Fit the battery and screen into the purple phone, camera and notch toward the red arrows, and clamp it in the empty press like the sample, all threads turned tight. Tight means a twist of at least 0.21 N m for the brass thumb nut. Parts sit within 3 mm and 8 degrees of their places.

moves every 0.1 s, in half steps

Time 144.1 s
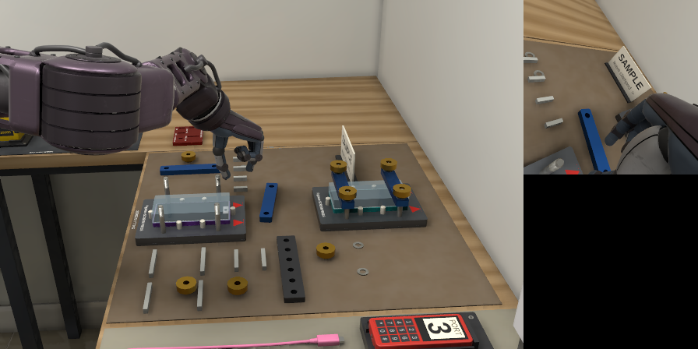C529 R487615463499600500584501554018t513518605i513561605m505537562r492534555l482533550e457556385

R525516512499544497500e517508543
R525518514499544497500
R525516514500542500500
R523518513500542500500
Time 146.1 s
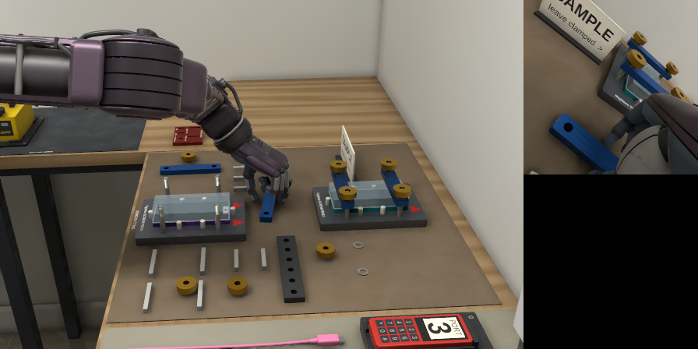C529 R499632468500600500599500489018t513518605i513561605m505537562r492534555l482533550e464558410

hold
Rt500505500i500495500m501500500
hold
Rt500505500i500495500
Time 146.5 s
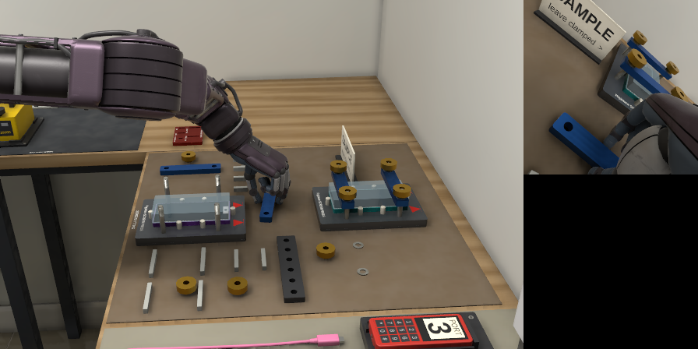C529 R499632468500600500599500489013t513522605i513557606m505537562r492534555l482533550e464558410

Rt500504500i500495500
Rt500504500i500495500
Rt500504500i500498500
Rt500503499i501496499
Rt500508497i501491497m500500498r500501498l500500498
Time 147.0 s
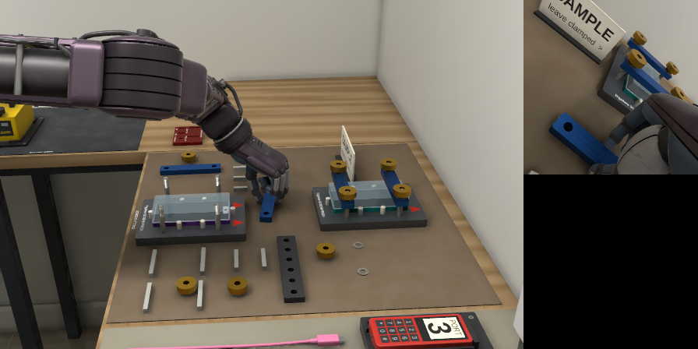C529 R499632468500600500599500489008t513525605i513555606m506537562r492534555l482533550e464558410

R497496501t500509497i501490497m500500497r500500497
R497484501t500510497i501490497
R494468499m500500497r500500498l501500498
R481454489500496500500r500500498
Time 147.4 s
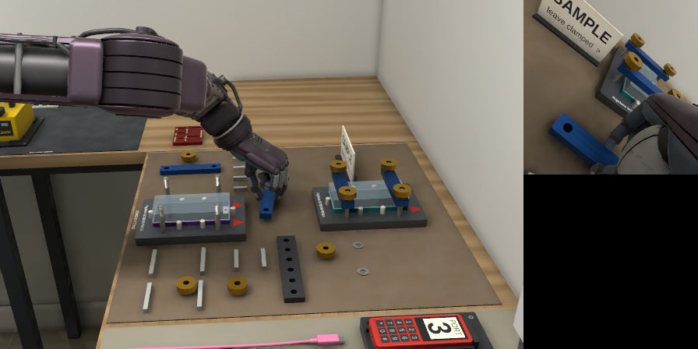C529 R499630468500600500599500489007t513525604i513553605m506537560r492534553l482533548e464557409

R464446479500492500500t501509498m500500497r500500498l501500498
R443438462500486500500e489434448
R429434454498484499500m500500497r500500498l500500498
R425442452497484501500
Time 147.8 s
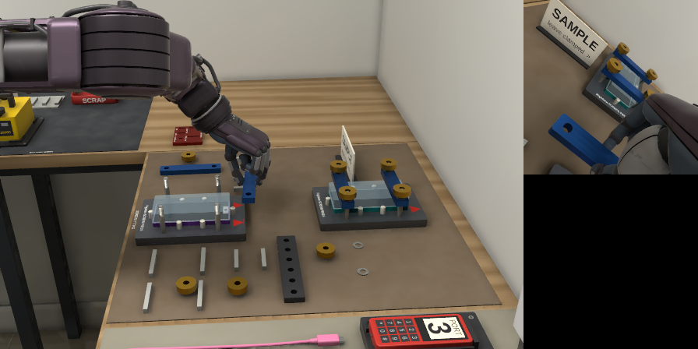C529 R492620463500600501600500495007t513525604i513553605m506537557r492534551l483533546e462547400

R432458457499484502500e479460446
R453486469499488502500m500500498r500501498l500501498e486472465
R470506484
R485514493
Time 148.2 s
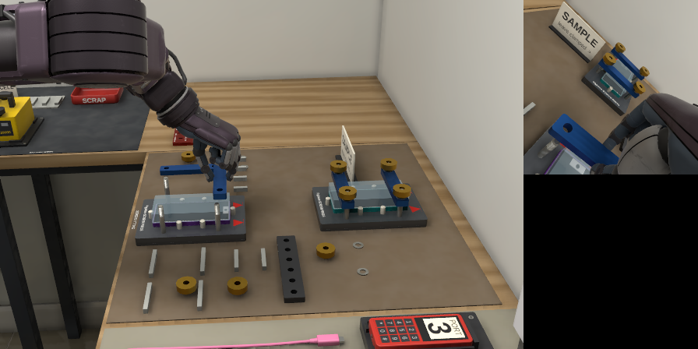C529 R480614455500600500600500505007t513525604i513553605m506537554r492534548l482534544e459542392

hold
Rm500501499r499501499l500501500
hold
hold
R496502503500502500500
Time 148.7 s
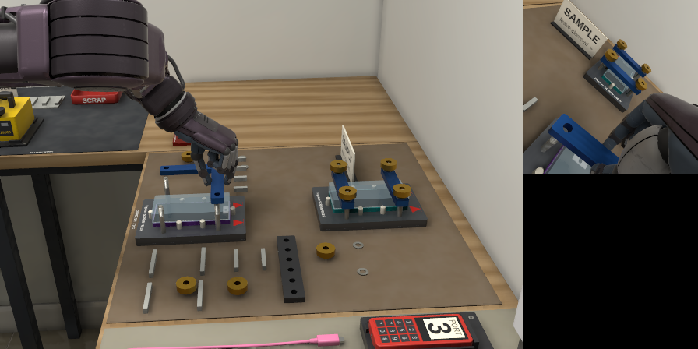C529 R479615455500600500600500505008t513525604i513553605m506538553r491535547l482535543e459543392

R495504502501504498500
R496506500
R496504500
R497504501
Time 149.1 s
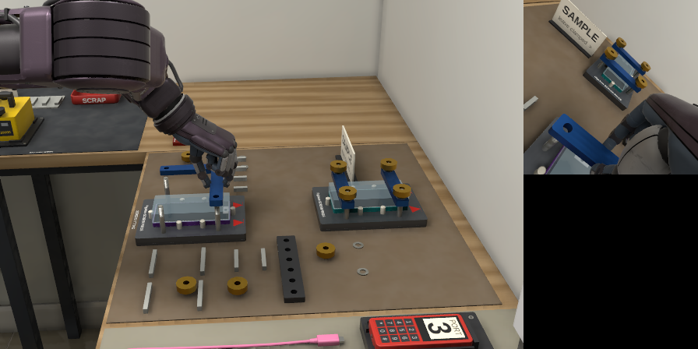C529 R479616455500600500600500503008t513525604i513553605m506538553r491535547l482535543e459543392

R499502502
R499502502
R496502500
R496502500
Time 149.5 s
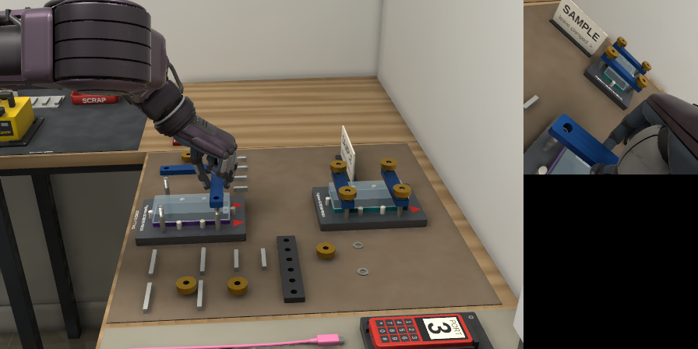C529 R479617455500600500600500503008t513525604i513553605m506538553r491535547l482535543e459544393

R497502501
R499502502
R499502502
hold
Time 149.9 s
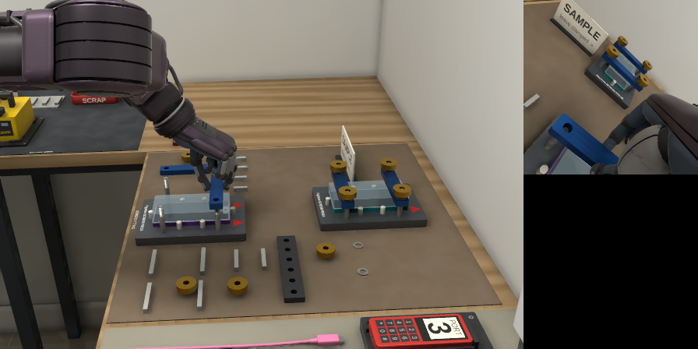C529 R479617455500600500600500503008t513525604i513553605m506538553r491535547l482535543e460544393

hold
hold
R497506501
R497512501
R497514501
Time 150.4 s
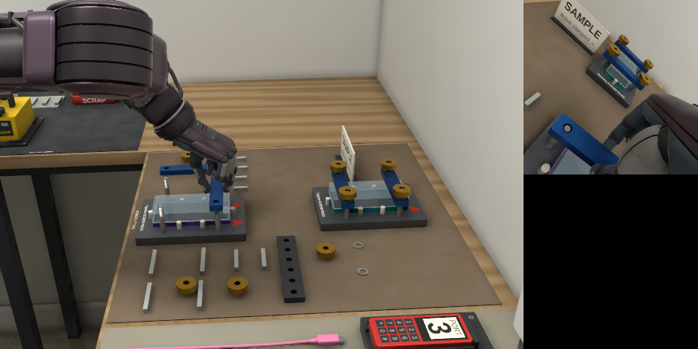C529 R479619455500600500600500503008t513525604i513553605m506538553r491535547l482535543e460545393

R499514502
R499514502
R497514501t501507498i501493498r500501500
R497508501t500502499i500498499
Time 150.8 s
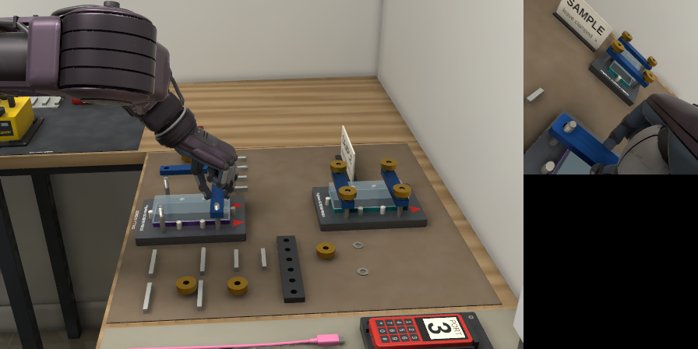C529 R479622455500600500600500503008t513525604i513553605m506538553r491535547l482535543e460547394

Rt500499500i500501500r500499500
Rt500497500i500503500r500499500
Rt500495500i500505500
Rt500495500i500505500m500499504r500500503l500499501
